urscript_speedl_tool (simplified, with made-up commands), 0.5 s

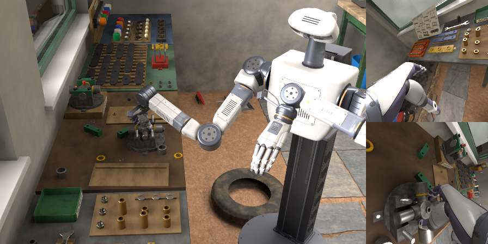R -170 1005 1586, 32 94 10, -73 17 66, 61, tips 15 10 124, 23 88 126, 6 85 125, -10 40 66, -22 39 60. L 265 783 1042, 0 100 0, 66 0 75, 96, tips 15 12 123, 21 -106 124, 4 -106 125, -13 -107 122, -28 -104 102. Base. Camera 1085, 0 52 85, 100 -1 0

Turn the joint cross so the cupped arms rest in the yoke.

right: speedl(in_tool([0.000, 0.000, 0.000, 0.00, 0.00, 0.00]), a=5)
right: rq_move(155)
right: set_thumb([0.008, 0.084, -0.025])
right: set_index([-0.003, -0.051, -0.005])
right: set_middle([-0.002, -0.046, -0.011])
right: set_ring([0.000, 0.000, -0.010])
right: set_little([0.002, 0.000, -0.010])
left: speedl(in_tool([0.000, 0.000, 0.000, 0.00, 0.00, 0.00]), a=5)
left: rq_move(0)
left: set_thumb([0.000, 0.000, 0.000])
left: set_index([0.000, 0.000, 0.000])
left: set_middle([0.000, 0.000, 0.000])
left: set_ring([0.000, 0.000, 0.000])
left: set_little([0.000, 0.000, 0.000])
set_base([0.000, 0.000, 0.000])
